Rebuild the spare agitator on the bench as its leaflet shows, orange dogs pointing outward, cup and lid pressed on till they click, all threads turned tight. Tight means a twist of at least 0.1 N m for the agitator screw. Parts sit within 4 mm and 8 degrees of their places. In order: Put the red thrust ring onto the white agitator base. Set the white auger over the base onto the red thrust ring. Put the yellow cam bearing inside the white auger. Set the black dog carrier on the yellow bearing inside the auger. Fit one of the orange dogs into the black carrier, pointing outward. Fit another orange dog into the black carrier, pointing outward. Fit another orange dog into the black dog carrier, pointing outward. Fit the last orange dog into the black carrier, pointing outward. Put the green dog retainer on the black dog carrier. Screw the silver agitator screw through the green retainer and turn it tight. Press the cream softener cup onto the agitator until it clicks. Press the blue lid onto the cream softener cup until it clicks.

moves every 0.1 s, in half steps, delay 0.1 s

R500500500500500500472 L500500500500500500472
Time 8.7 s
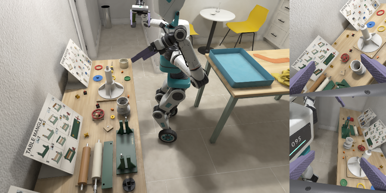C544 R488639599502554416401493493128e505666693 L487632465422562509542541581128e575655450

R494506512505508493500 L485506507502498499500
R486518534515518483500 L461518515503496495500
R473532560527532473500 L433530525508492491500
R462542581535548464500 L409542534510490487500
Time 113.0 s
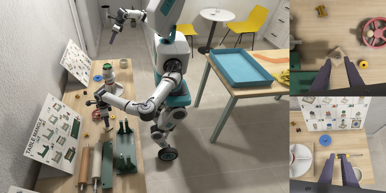C544 R426672593456590504510500600019e497637648 L434738434500600500475500597036e499663397

L500538500
L500540500
L498532501
L500518500
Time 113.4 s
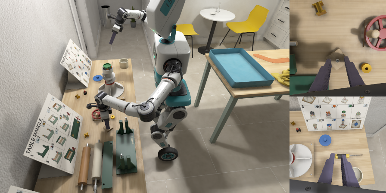C544 R426672593456590504510500600019e497637648 L434745434500600500475500597036e499666398

hold
hold
hold
L500500500502498499464
hold
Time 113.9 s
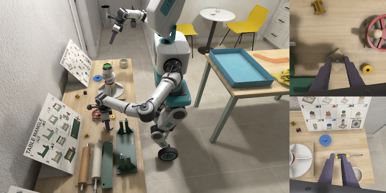C544 R426672593456590504510500600019e497637648 L434746434500600500474500597036e499666398

L500500500500500500500
hold
hold
hold
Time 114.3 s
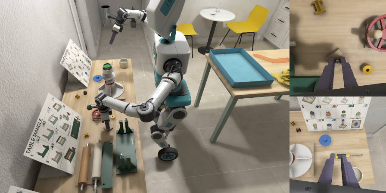C544 R426672593456590504510500600019e497637648 L434746434500600500474500597011e499666398

hold
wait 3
L499476508
L499450521500498500500
L496430544500496500500
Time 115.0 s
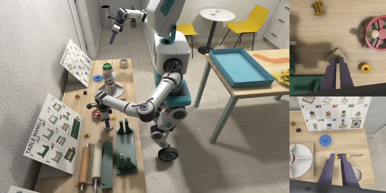C544 R426672593456590504510500600019e497637648 L433743435500600500474500597010e498666398

L494420566500496500500
L494418579500494500500
L495422583499492498500
L493424587500492497500
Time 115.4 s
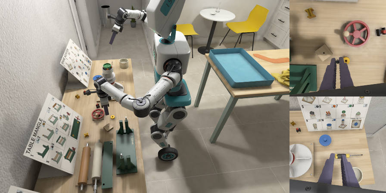C544 R426672593456590504510500600019e497637648 L432725450500600500470500595010e493661402

L492426590502494499500e447468549
L492428590500494500500e450464553
L494428589500492500500
L494430589500492500500
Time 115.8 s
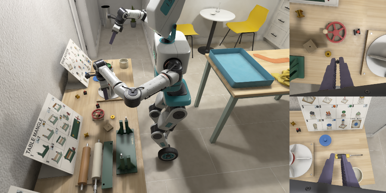C544 R426672593456590504510500600019e497637648 L431709469500600500465500594010e481655412

L492430590500492500500e458452569
L491430591501492502500e466438570
L492430593501494502500e474428574
L493434595502494499500e479436580
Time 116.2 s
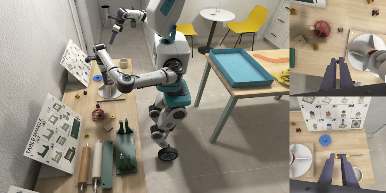C544 R426672593456590504510500600019e497637648 L429691492500600500458500591010e470640432

L492438596502492499500
L491444599501492502500e489448596
L491448601501492502500e497450599
L493460600501492502500e499464605
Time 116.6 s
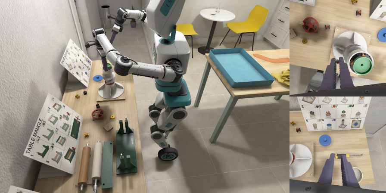C544 R426672593456590504510500600019e497637648 L427680511501600500454500589010e468631448

L492478593501494502500e501482601
L493502559
L497522522501498502500
L498520504
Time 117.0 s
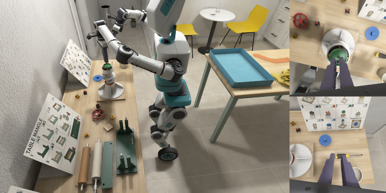C544 R426672593456590504510500600019e497637648 L426677528500600500450500587010e468626468

hold
L500500500
hold
L499502498
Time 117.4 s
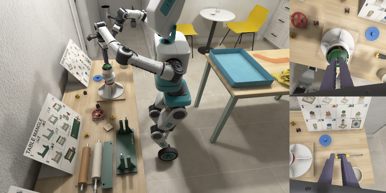C544 R426672593456590504510500600019e497637648 L426679528500600500450500587010e468628468

L500510500
L501518502
L500520500
L502518499
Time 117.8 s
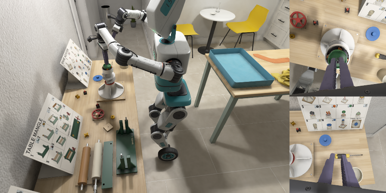C544 R426672593456590504510500600019e497637648 L426681528500600500450500587010e467629467

hold
L500502500
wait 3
L501502502
L500504503
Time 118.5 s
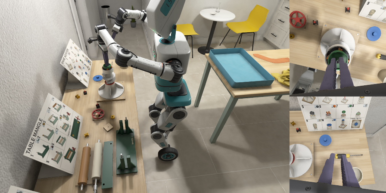C544 R426672593456590504510500600019e497637648 L426683528500600500450500587010e467630466

L500504503
L500504500
L502506499
L502506499
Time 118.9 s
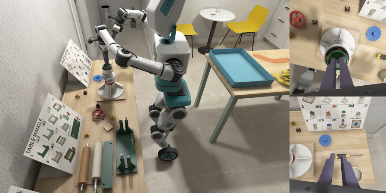C544 R426672593456590504510500600019e497637648 L426684529500600500450500587010e467630466

L500506500
L500508500
L500508500
L500510500
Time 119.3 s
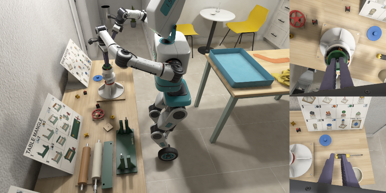C544 R426672593456590504510500600019e497637648 L427685528500600501450500587010e467631466

L500500500
hold
hold
hold
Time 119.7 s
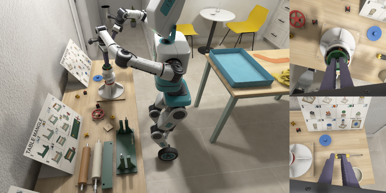C544 R426672593456590504510500600019e497637648 L427685528500600500450500587010e467631466

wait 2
L500500500500546500500
L499500498500592500500
L498500501500606500500
L498500501500606500500
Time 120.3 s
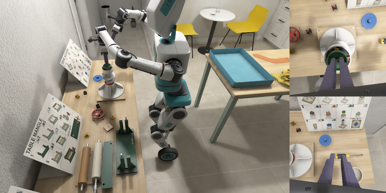C544 R426672593456590504510500600019e497637648 L427685528501600500502500600010e466632466

L498500501501606502500
L498500504501606502500
L498500504501606502500
L498500504503608500500
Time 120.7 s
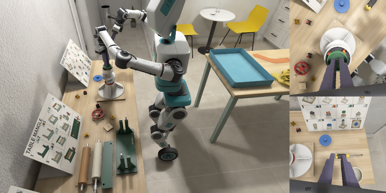C544 R426672593456590504510500600019e497637648 L427685528500600499567500574010e466633466

L499502506502608499500
L499502506502606499500
L502502506503608500500
L502502506503608500500
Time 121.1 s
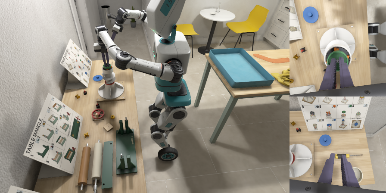C544 R426672593456590504510500600019e497637648 L426685528500600499600500502010e466634467

L502502506502608499500
L503502508502608499500
L505502506502608499500
L505502506500608497500
